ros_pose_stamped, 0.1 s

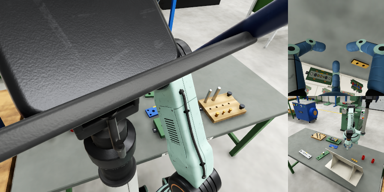R 428 152 83, 0 -1 -100, 21 98 -1, 49, tips 0 -32 133, 28 16 133, -28 16 133. Base. Camera -119 210 759, 64 -25 -73, -33 -94 3
pose: {position: {x: 0.4282, y: 0.1521, z: 0.0832}, orientation: {x: 0.103, y: 0.995, z: -0.007, w: 0.002}}
gripper: {position: 0.0487}
thumb: {thumb_x: 0.0000, thumb_y: -0.0324, thumb_z: 0.1327}
index: {index_x: 0.0281, index_y: 0.0160, index_z: 0.1330}
middle: {middle_x: -0.0280, middle_y: 0.0163, middle_z: 0.1330}
base: {forward: 0.0000, left: 0.0000, turn_left: 0.000}

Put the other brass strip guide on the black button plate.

pose: {position: {x: 0.4411, y: 0.1762, z: 0.0821}, orientation: {x: -0.030, y: 1.000, z: -0.002, w: 0.002}}
gripper: {position: 0.0490}
thumb: {thumb_x: 0.0000, thumb_y: -0.0325, thumb_z: 0.1327}
index: {index_x: 0.0284, index_y: 0.0160, index_z: 0.1331}
middle: {middle_x: -0.0279, middle_y: 0.0157, middle_z: 0.1333}
base: {forward: -0.0001, left: 0.0001, turn_left: 0.000}
